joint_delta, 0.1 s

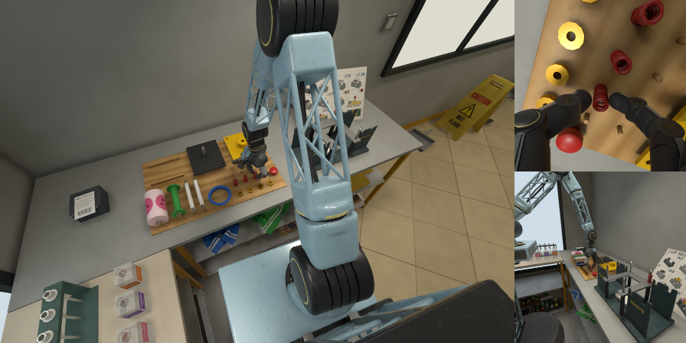R joints 5 38 4 122 -7 20 -22, 597 -16 52, 0 0 -100, 90 44 0, 20, tips 0 -23 176, 30 121 160, 0 21 178, -30 124 157. Torso joints 545. Base. Head -19 53. Camera 10 179 888, 57 -20 -80, -33 -94 0

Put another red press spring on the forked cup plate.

R500500500500500500500493t500504500i500503497m500496500r500499500
